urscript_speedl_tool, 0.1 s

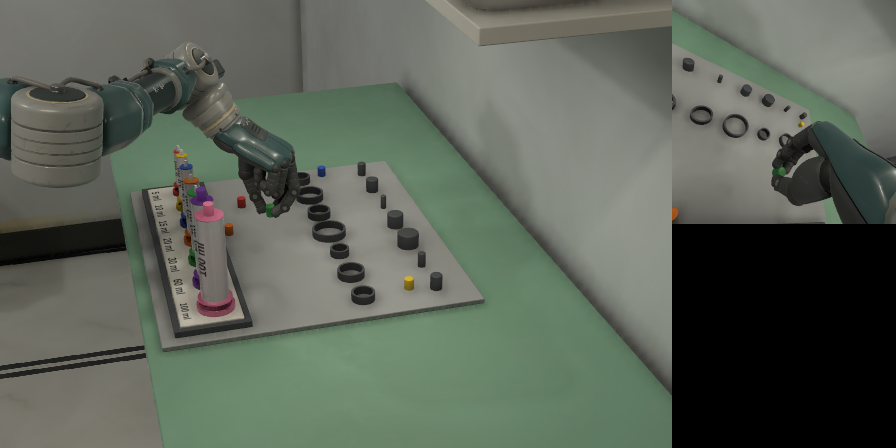R -108 703 1421, 0 100 -1, 99 0 -11, 5, tips 15 36 124, 24 55 125, 7 56 126, -10 43 56, -22 42 51. Camera 805, -1 46 89, 100 2 0

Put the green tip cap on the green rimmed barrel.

speedl(in_tool([-0.011, -0.056, -0.044, -0.01, -0.02, -0.70]), a=5)
rq_move(255)
set_thumb([0.000, 0.000, 0.000])
set_index([0.000, 0.000, 0.000])
set_middle([0.000, 0.000, 0.000])
set_ring([0.000, 0.000, 0.000])
set_little([0.000, 0.000, 0.000])
